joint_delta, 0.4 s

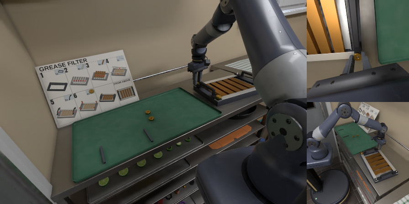R joints 5 57 57 0 65 154, 643 -49 53, 1 0 -100, -36 93 0, 23. Torso joints 532. Base. Camera -83 298 417, 85 -9 -52, -17 -98 -10

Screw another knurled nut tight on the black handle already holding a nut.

R500501498502503499515 B500500500
